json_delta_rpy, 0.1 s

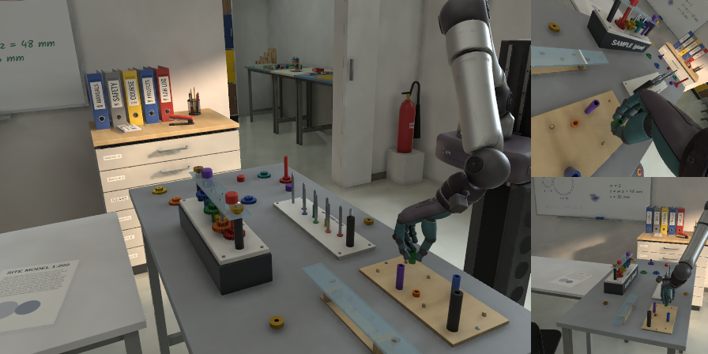R 504 212 62, 0 0 -100, 53 -85 0, 7, tips 15 36 124, 22 58 125, 4 58 125, -13 53 122, -28 55 109. Base. Camera 1111 800 532, -39 -86 -34, -90 42 -4

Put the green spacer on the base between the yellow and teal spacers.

{"arm": {"position": {"x": 2.4, "y": -17.0, "z": 11.2}, "rotation": {"roll": 0.0, "pitch": 0.0, "yaw": 4.1}, "grip": 0.00}}
